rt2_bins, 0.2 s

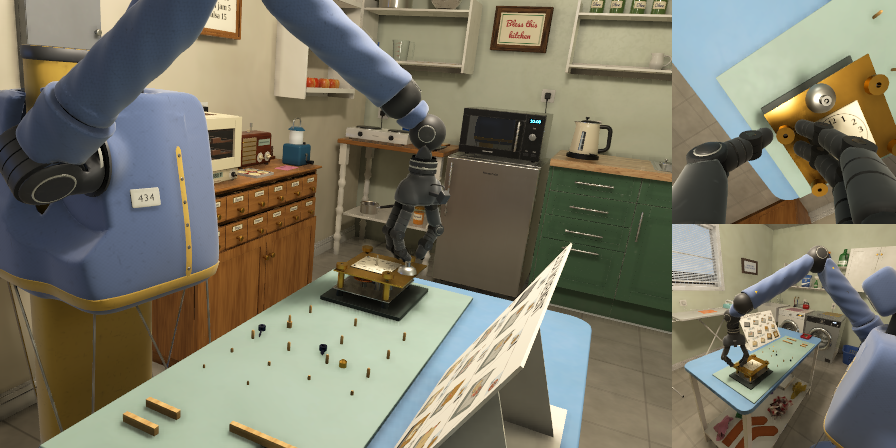R 654 276 108, -1 -1 -100, -45 -89 1, 27, tips 0 -26 176, 15 24 178, -15 24 178. Base. Camera 1141 -782 472, -53 81 -26, 82 57 8

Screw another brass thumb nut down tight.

0 127 128 128 127 129 198 210 128 128 128 128 128 128 128 128 128 128 128 128
